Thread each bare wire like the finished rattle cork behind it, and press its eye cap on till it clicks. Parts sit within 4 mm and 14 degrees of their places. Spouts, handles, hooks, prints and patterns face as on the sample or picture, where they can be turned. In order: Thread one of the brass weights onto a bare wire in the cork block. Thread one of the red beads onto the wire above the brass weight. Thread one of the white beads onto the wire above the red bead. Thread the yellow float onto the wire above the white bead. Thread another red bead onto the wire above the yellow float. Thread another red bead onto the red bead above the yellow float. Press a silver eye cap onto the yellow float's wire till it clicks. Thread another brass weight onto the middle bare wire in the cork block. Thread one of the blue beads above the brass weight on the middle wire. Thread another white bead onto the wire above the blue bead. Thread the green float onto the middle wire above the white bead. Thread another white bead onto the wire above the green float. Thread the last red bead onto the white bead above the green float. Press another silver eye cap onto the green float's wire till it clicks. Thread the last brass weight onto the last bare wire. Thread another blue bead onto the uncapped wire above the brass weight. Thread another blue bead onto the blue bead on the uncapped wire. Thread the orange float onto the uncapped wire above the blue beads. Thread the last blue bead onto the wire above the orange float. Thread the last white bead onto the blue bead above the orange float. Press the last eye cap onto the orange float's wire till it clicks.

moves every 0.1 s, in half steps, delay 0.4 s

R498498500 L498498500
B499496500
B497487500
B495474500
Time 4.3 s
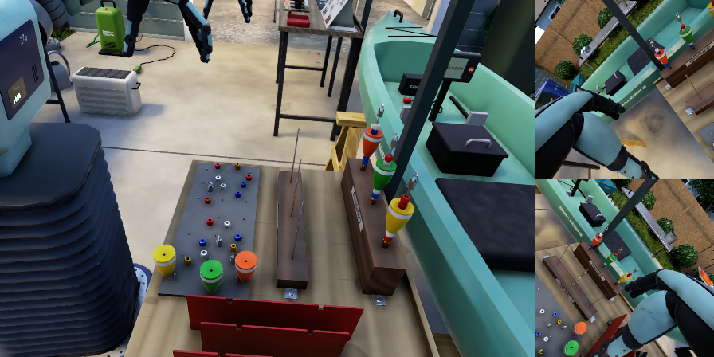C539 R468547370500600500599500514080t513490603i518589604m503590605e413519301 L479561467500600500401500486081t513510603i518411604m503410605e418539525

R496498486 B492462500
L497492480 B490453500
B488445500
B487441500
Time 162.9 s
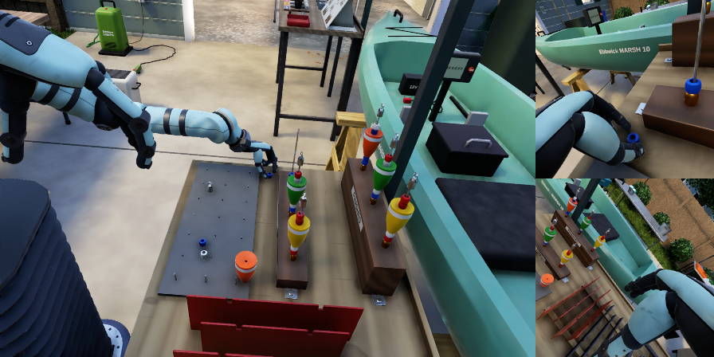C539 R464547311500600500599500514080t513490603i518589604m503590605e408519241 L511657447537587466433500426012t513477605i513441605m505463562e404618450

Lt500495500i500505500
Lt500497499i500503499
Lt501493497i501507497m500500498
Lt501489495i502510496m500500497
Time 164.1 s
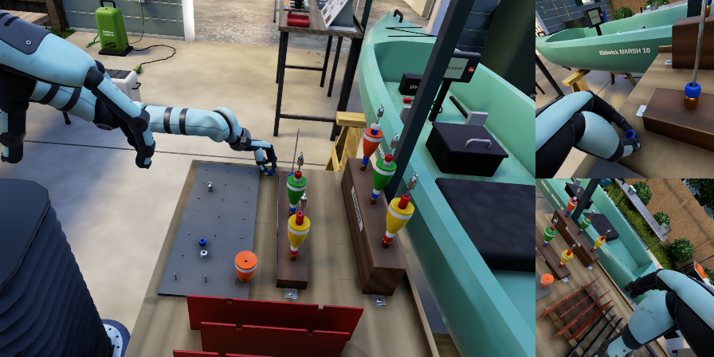C539 R464547311500600500599500514080t513490603i518589604m503590605e408519241 L512655447537587466433500426002t513470604i513448605m505463558e405618450

L516402484500520500500
L520400483500520500500m500500498
L521402479500520500500
L523406477500520500500
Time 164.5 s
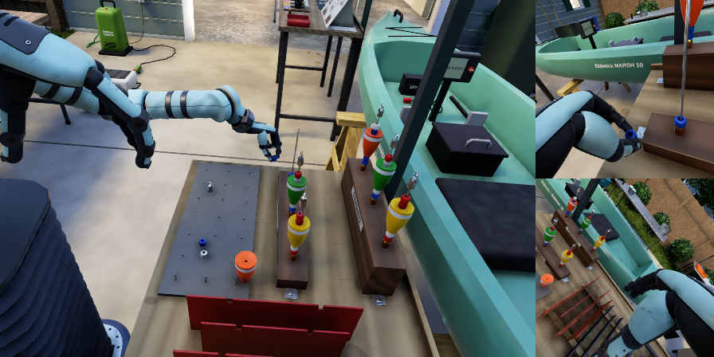C539 R463547311500600500599500514080t513490603i518589604m503590605e408520241 L513642445535587464428500431002t513470604i513448605m505463556e407613454

L525412476500518500500
L523432477500514498500
L519452479500510498500
L510474488500506500500
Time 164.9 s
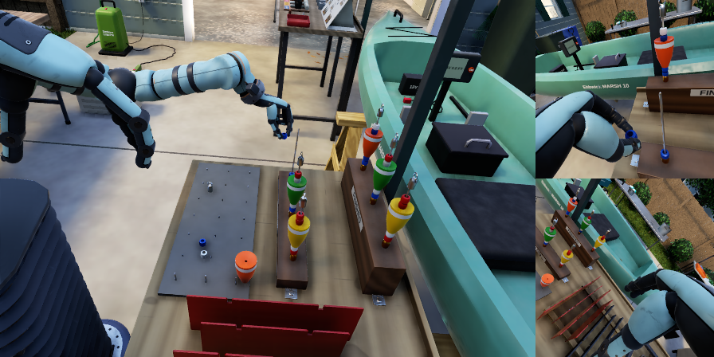C539 R464547311500600500599500514080t513490603i518589604m503590605e408519241 L518618440528587459417500444002t513470604i513448605m505463554e414603456

L501490496
L498496498
hold
L498498498
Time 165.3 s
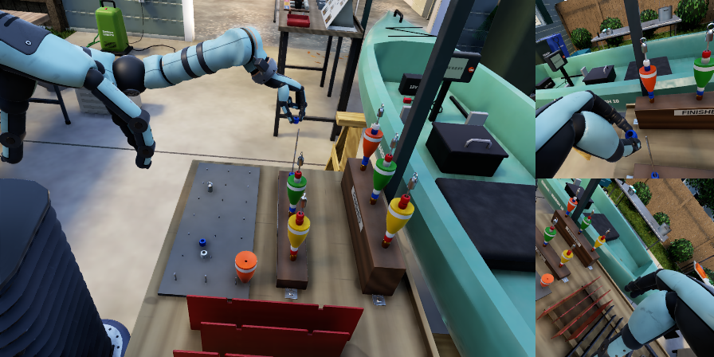C539 R464547311500600500599500514080t513490603i518589604m503590605e408519241 L523605435524587456412500453002t513470604i513448605m505463553e422594453

L504500485
L509504477
L504504483
L499506494
L498510498
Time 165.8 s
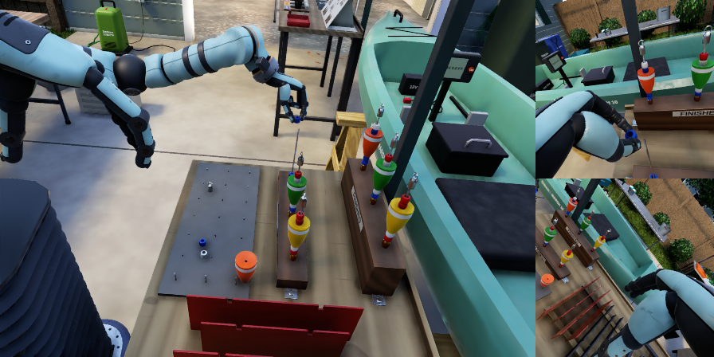C539 R463547311500600500599500514080t513490603i518589604m503590605e408519241 L523605435523587456412500453002t513470604i513448605m505463553e423593452

L496514501
L496526501
L498538500
L498558500
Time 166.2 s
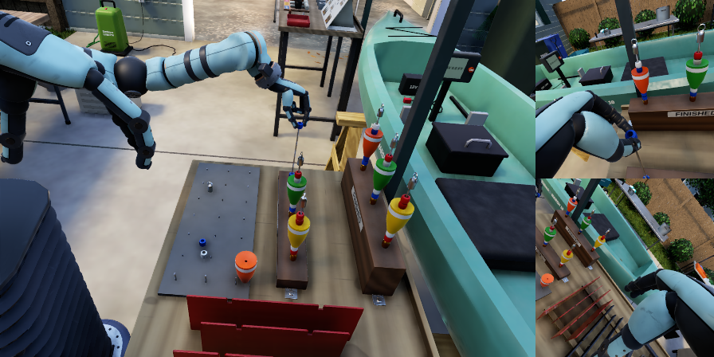C539 R464547311500600500599500514080t513490603i518589604m503590605e408519241 L525607431523587456412500453002t513470604i513448605m505463553e424593450

L498576500
L498584500
L496584501
L496572501
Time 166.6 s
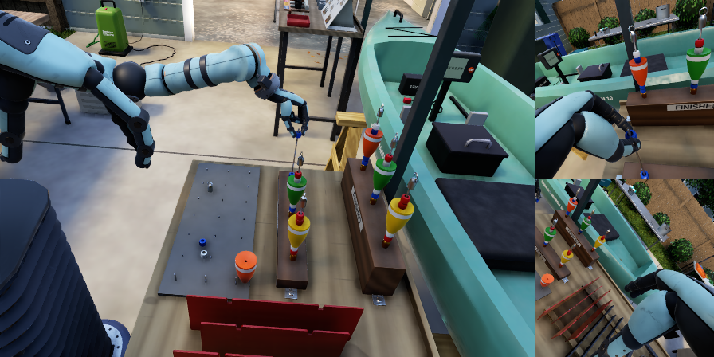C539 R463547311500600500599500514080t513490603i518589604m503590605e408519241 L525613431523587456412500453002t513470604i513448605m505463553e423596450

L498556500
L498536500
L496520501
L496508501
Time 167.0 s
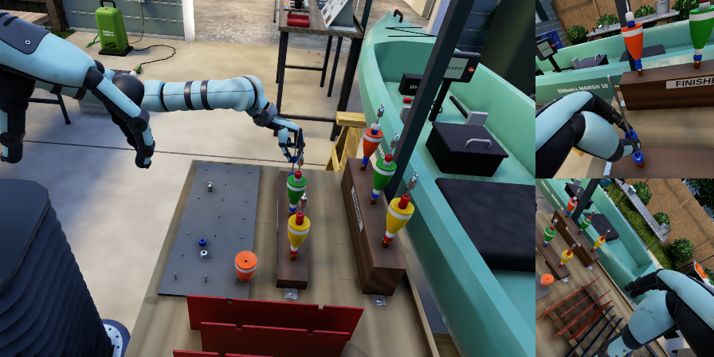C539 R463547311500600500599500514080t513490603i518589604m503590605e408519241 L525634431523587456412500453002t513470604i513448605m505463553e420603447

hold
hold
Lt500495499i500505499
L496496503t500501500i500501500
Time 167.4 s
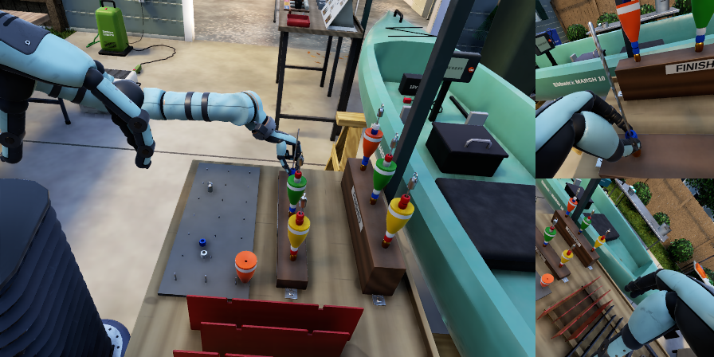C539 R463547311500600500599500514080t513490603i518589604m503590605e408519241 L525642432523587456412500453002t513470604i513448605m505463553e419606445

Li500499500
Lt500501500i500498500
L496496503t500502500i500498500
L495492505t500503500i500497500
L489490506t500511500i500491500m500500503
